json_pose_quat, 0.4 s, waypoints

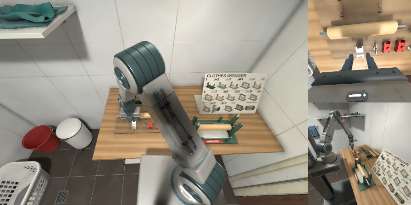R 395 298 871, 0 0 -100, 5 -100 0, 39. Base. Camera -1 153 1567, 62 1 -78, 2 -100 0
{"arm": {"position": [0.395, 0.298, 0.871], "rotation": [0.001, 1.000, 0.023, -0.001], "gripper": 0.039}, "base": [0.000, 0.000, 0.000]}

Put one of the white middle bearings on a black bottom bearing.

{"arm": {"position": [0.396, 0.298, 0.830], "rotation": [-0.001, 1.000, 0.026, 0.004]}}
